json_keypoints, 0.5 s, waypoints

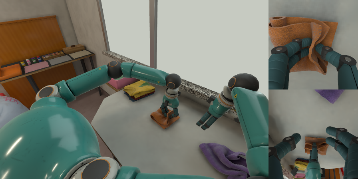R 581 -263 134, 7 33 -94, -99 -9 -10, 49, tips 0 -33 145, 12 32 146, -12 33 146. L 576 -80 34, 5 5 -100, 1 -100 -5, 7, tips 0 12 145, 12 -10 146, -12 -13 146. Base. Camera 105 -405 598, 50 66 -56, 77 -64 -8
{"right": {"points": [572.8, -302.2, 246.8, 614.9, -259.5, 137.3, 546.6, -266.0, 130.2], "thumb": [0.0, -33.5, 145.2], "index": [11.5, 32.4, 146.3], "middle": [-11.5, 32.8, 146.5]}, "left": {"points": [570.2, -86.9, 153.7, 576.3, -93.6, 33.3, 576.1, -67.1, 34.7], "thumb": [0.0, 11.9, 144.6], "index": [11.5, -10.3, 145.7], "middle": [-11.5, -13.2, 146.3]}, "base": [0.0, 0.0, 0.000]}

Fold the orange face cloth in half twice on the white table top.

{"right": {"points": [572.8, -302.5, 246.7, 615.0, -259.8, 137.2, 546.5, -266.4, 130.1], "index": [11.5, 32.5, 146.3], "middle": [-11.5, 32.7, 146.5]}, "left": {"points": [569.9, -97.5, 152.6, 576.5, -116.3, 31.2, 576.0, -62.4, 34.8], "thumb": [0.0, 26.8, 145.6], "index": [11.5, -25.6, 146.5], "middle": [-11.5, -26.4, 146.2]}, "base": [0.0, -0.1, 0.000]}
